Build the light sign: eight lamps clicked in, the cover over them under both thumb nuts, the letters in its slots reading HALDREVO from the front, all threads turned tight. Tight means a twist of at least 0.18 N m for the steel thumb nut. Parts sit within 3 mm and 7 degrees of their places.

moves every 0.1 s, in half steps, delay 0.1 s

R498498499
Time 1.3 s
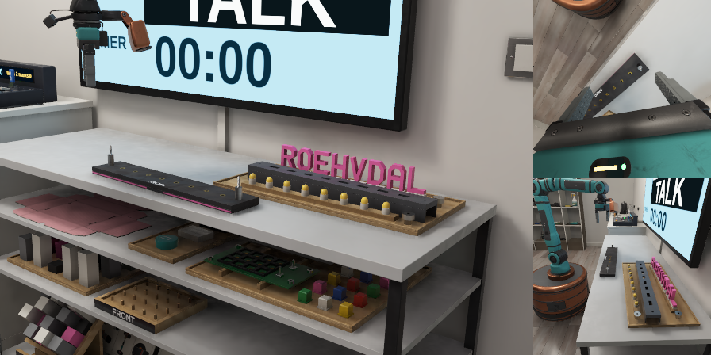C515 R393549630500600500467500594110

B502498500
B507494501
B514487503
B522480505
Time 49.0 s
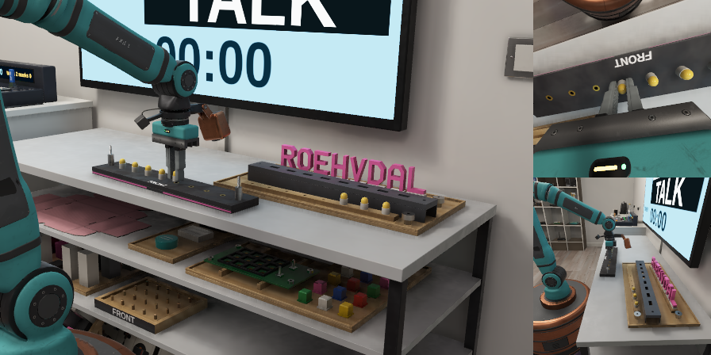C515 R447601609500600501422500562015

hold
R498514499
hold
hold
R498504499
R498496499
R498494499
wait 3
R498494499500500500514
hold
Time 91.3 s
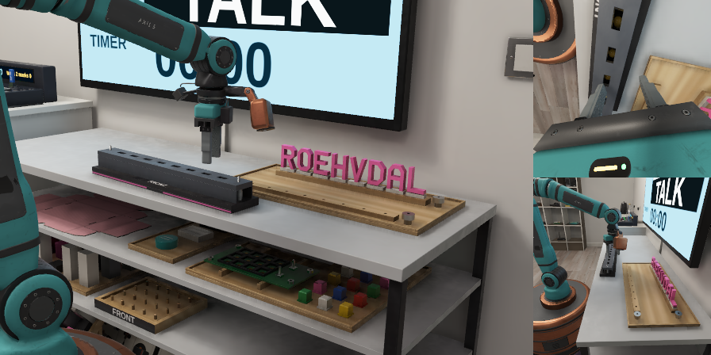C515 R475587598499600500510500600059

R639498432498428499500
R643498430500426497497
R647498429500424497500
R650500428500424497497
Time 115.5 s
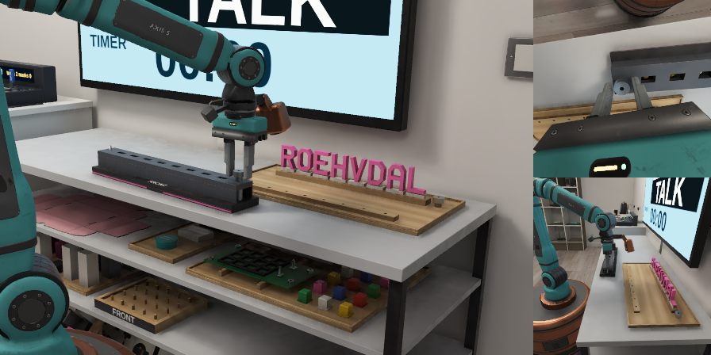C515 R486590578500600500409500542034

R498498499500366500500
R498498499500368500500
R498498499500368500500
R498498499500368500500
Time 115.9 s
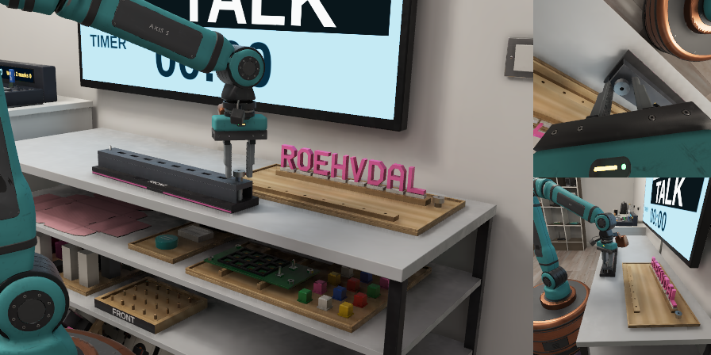C515 R486590578501600500406501467034

R500498500499366502500
R500498500499366502500
R500498500499376502500
R498498499500394500500
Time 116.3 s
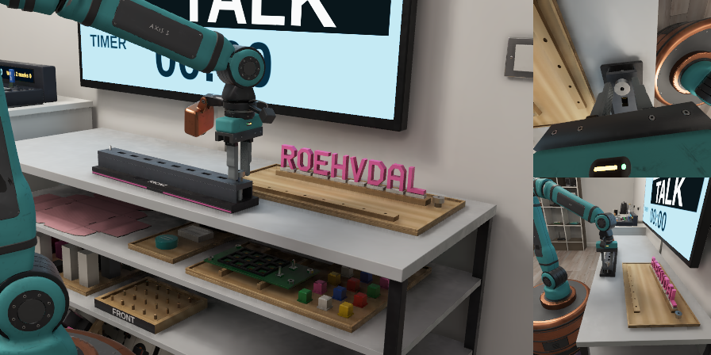C515 R486590578500600500456500410034

R498498499500424500500
R498498499500458500500
hold
hold
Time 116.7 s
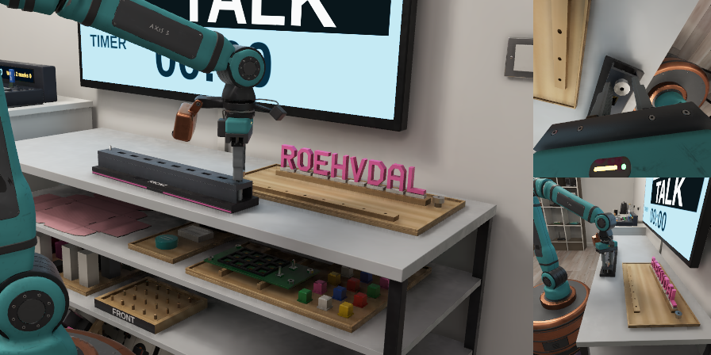C515 R486590578500600500496500400034

R497498500500500500466
hold
hold
R498498499
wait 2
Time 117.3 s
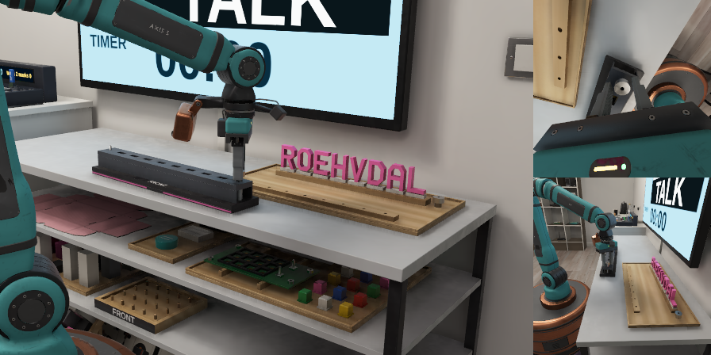C515 R486590578500600500497500400033

hold
hold
R498498499500514500500
R498498499500542500500
R498498499500574500500
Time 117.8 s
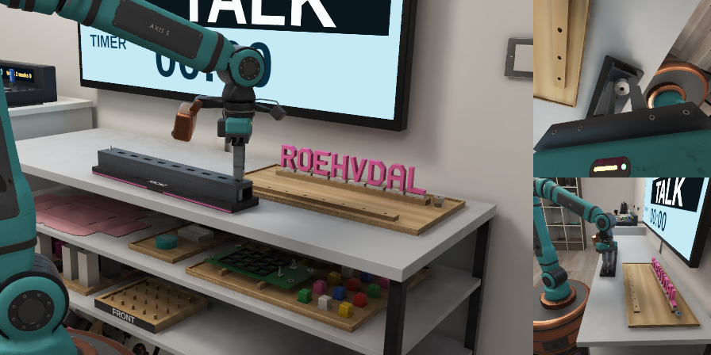C515 R486590578500600500495500400023

R498498499500602500500
R498498499500620500500
R498498499500630500500
R498498499500632500500
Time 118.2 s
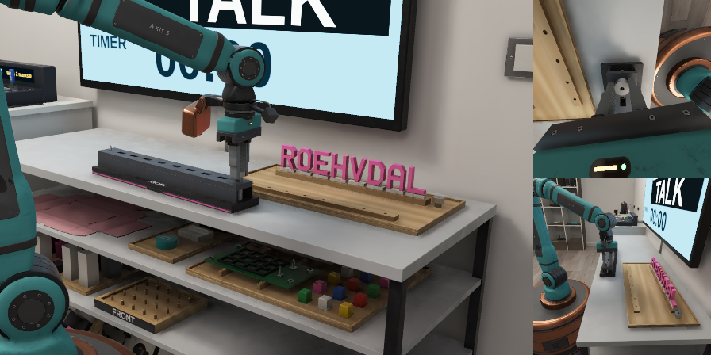C515 R486591578500600500447500415023

R498498499500632500500
R498498499500632500500
R498498499500634500500
R498498499500634500500
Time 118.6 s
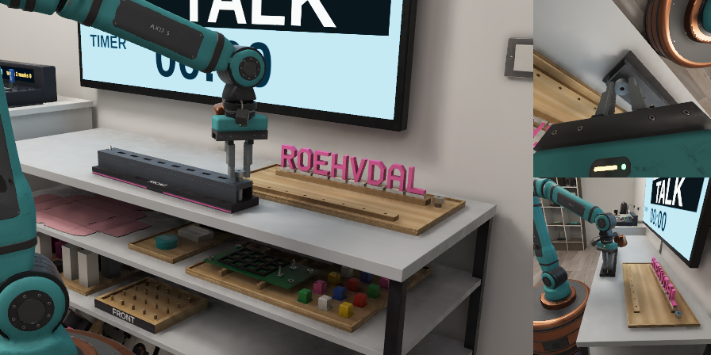C515 R486591578500600500401500485023

R498498499500634500500
R498498499500634500500
R498498499500634500500
R498496499500632500500
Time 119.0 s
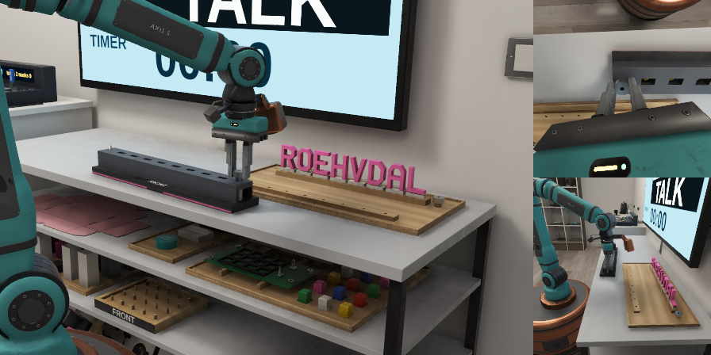C515 R486591578500600500414500551023

R498496499500632500500
R498496499500632500500
R498496499500634500500
R498496499500634500500
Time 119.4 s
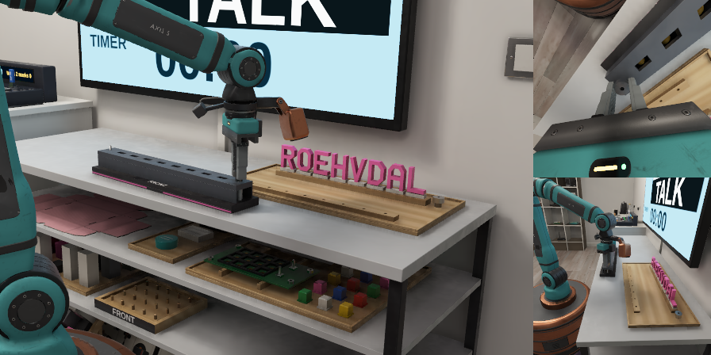C515 R486591578500600500483500599023

R498496499500634500500
R498496499500632500500
R498496499500632500500
R498496499500634500500
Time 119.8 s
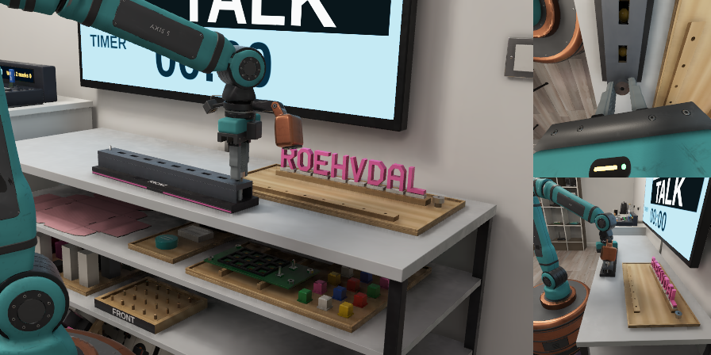C515 R486591578500600500557500582023

R498496499500634500500
R498496499500634500500
R498496499500632500500
R498496499500632500500
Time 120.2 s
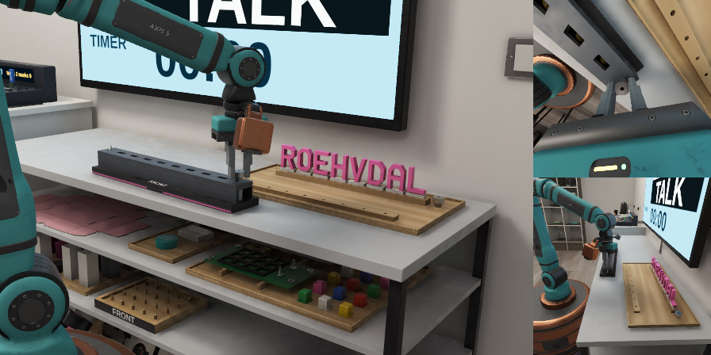C515 R486591578500600500596500528023

R498496499500632500500
R498496499500624500500
R498496499500606500500
R498496499500576500500
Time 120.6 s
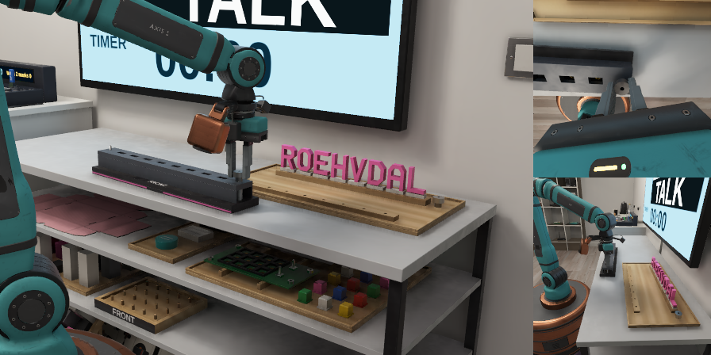C515 R486591578500600500589500455023

R498496499500544500500
hold
hold
hold
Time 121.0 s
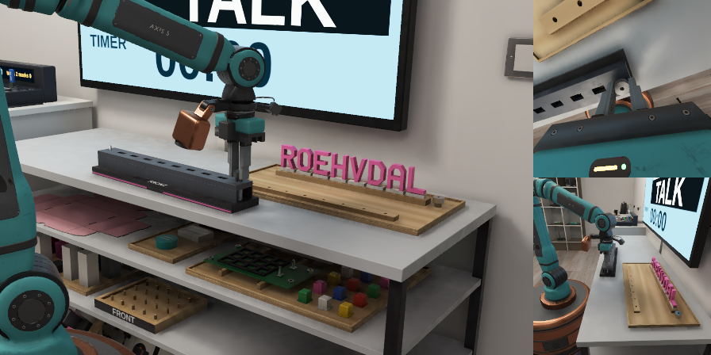C515 R486591578500600500569500427023

hold
R498496499500500500511
hold
hold
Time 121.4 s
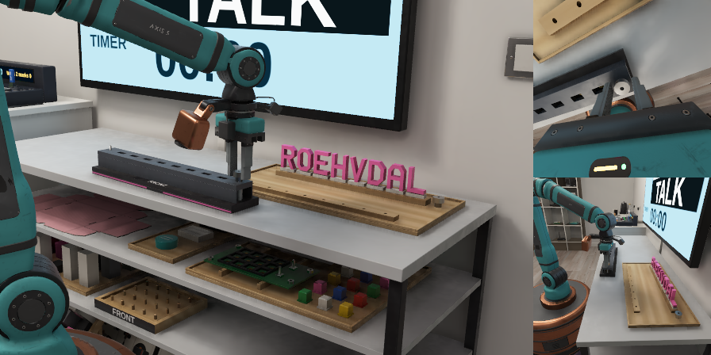C515 R486590578500600500568500427034

hold
R498498499500494500500
R498498499500472500500
R498498499500442500500
R497498500500410500500
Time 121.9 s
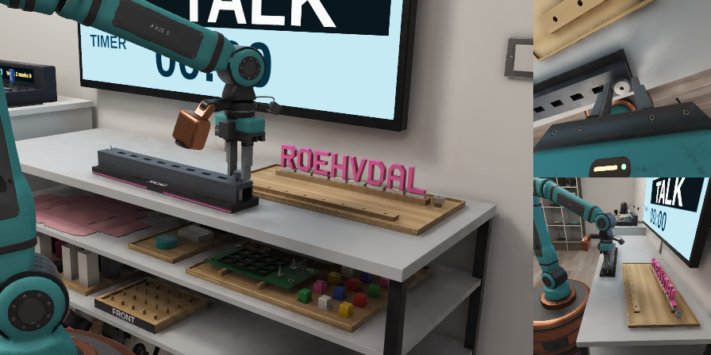C515 R486590578500600500574500433034

R499498502500388500500
R499498502500374500500
R498498499500368500500
R498498499500366500500
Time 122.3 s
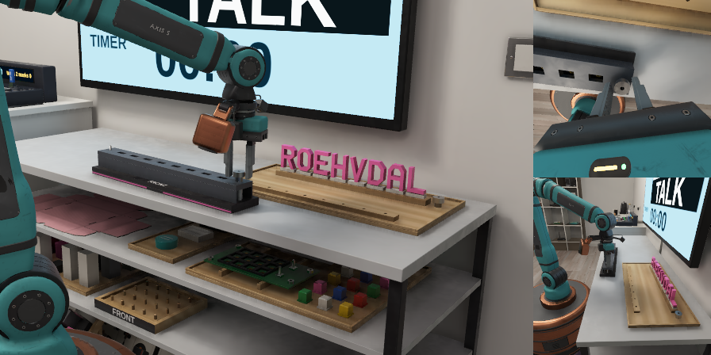C515 R486590578500600500598500481034

R498498499500368500500
R498498499501368498500
R498498499501368498500
R498498499501366498500
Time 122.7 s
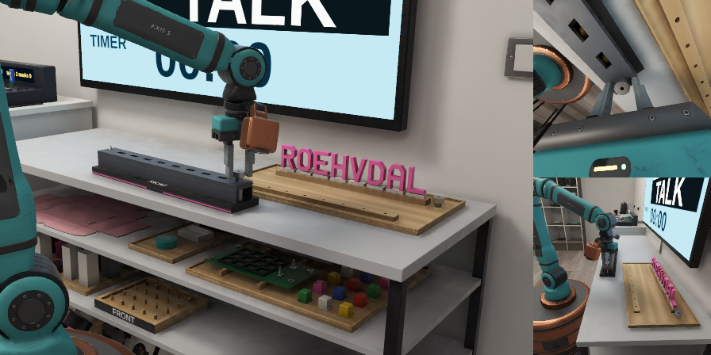C515 R486590578499600500584501555034

R498498499500366500500
R498498499500366500500
R498498499500368500500
R498498499501368498500
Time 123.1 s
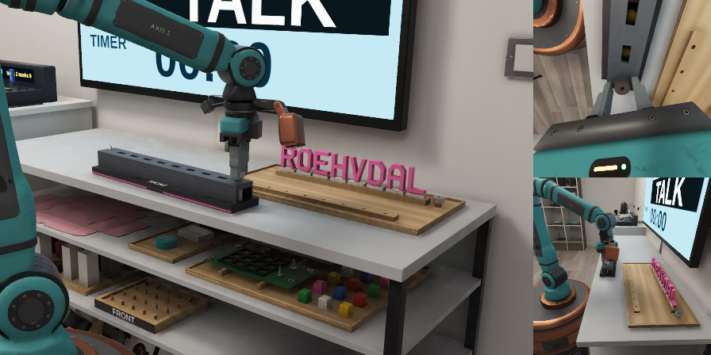C515 R486590578499600500521500598034

R498498499501368498500
R497498500501366498500
R497498500500366500500
R498498499500366500500
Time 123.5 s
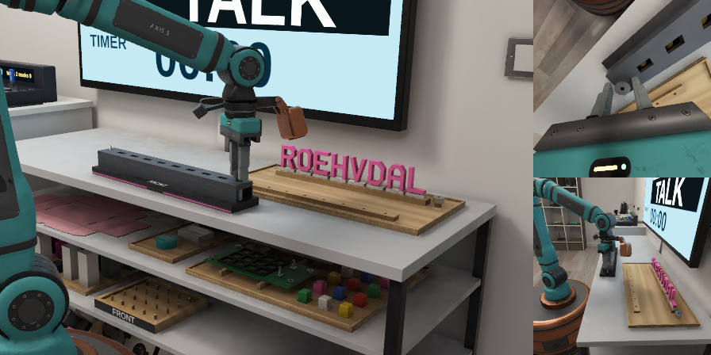C515 R486590578500600500447500585034

R498498499500368500500
R498498499500368500500
R498498499500368500500
R500498500500366500500
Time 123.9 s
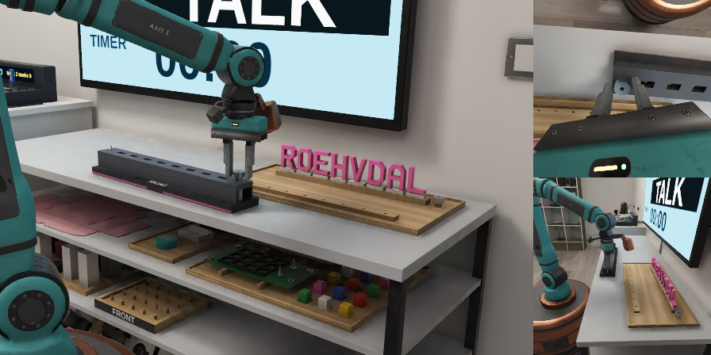C515 R486590578500600500401501514034

R500498500500366500500
R500498500500366500500
R498498499499368502500
R498498499499368502500
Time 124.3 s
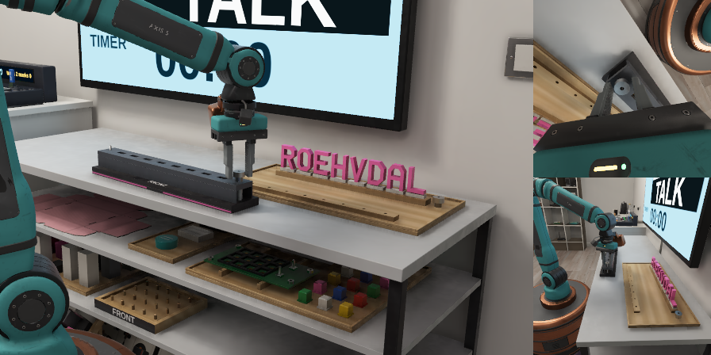C515 R486590578501600500414501449034

R498498499499370502500
R498498499500386500500
R498498499500408500500
R498498499500442500500
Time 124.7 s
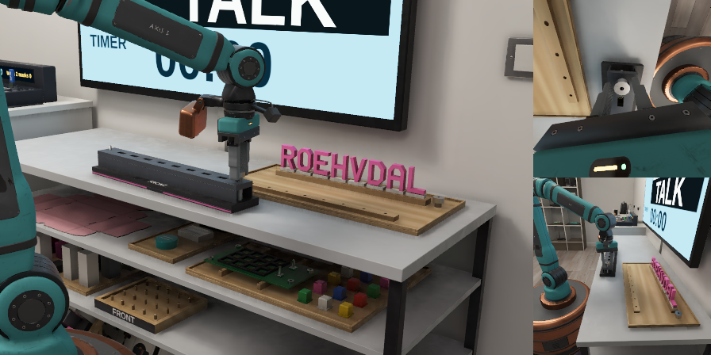C515 R486590578500600500471500404034

R498498499500470500500
hold
R497498500500498500466
hold
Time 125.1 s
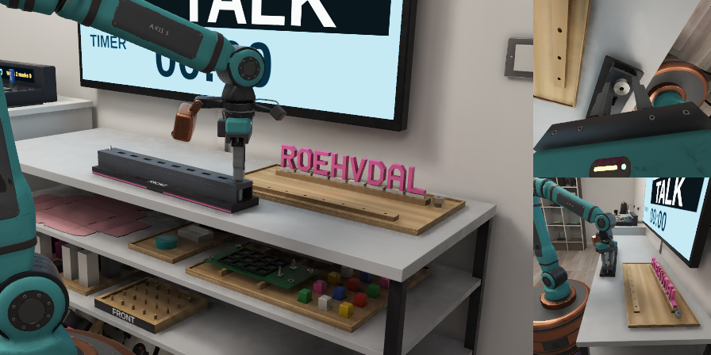C515 R486590578500600500497500400034

hold
hold
R498498499500504500500
R498498499500528500500
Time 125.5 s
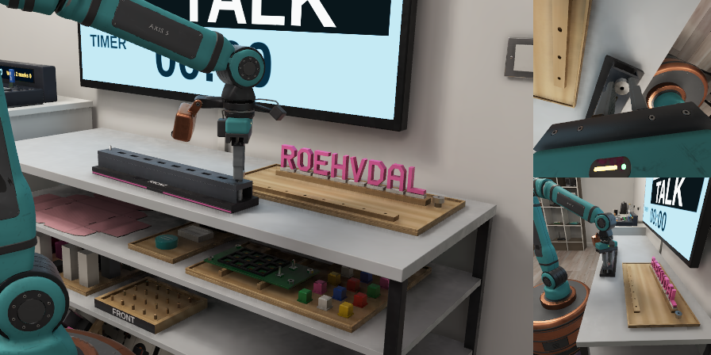C515 R486590578500600500497500400023

R498498499500558500500
R498498499500590500500
R498498499500612500500
R498498499500626500500
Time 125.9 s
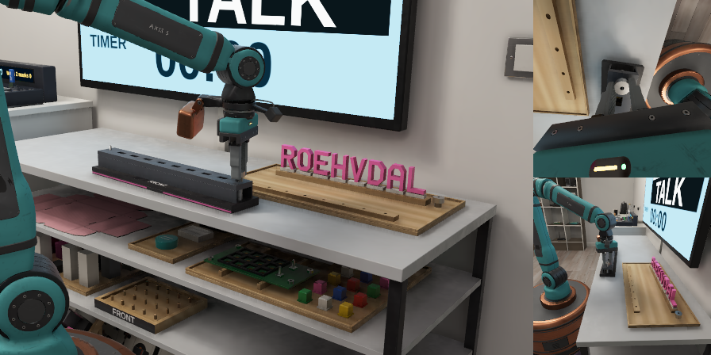C515 R486590578500600500463500407023

R498498499500632500500
R498498499500632500500
R498498499500632500500
R498498499500632500500
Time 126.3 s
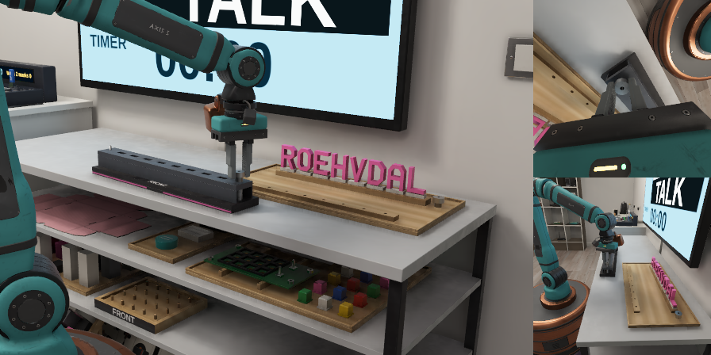C515 R486591578500600500409500458023

R498498499500634500500
R498498499500634500500
R498498499500634500500
R498498499500634500500
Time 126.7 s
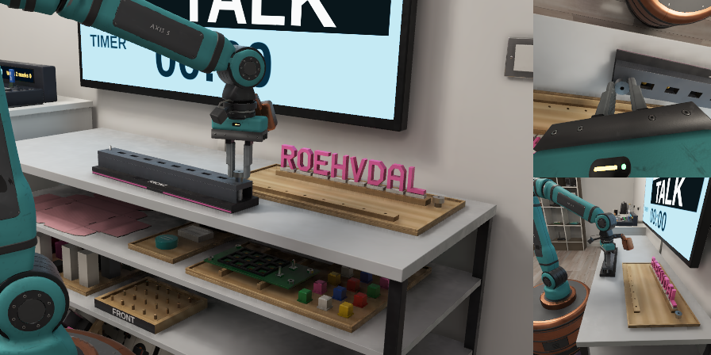C515 R486591578500600500406500533023

R498498499500634500500
R498498499500632500500
R498496499500632500500
R498496499500632500500
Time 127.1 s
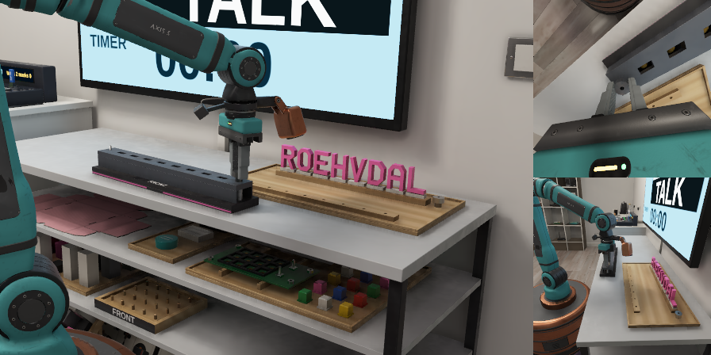C515 R486591578500600500464500593023

R498496499500634500500
R498496499500634500500
R498496499500634500500
R497496500500634500500
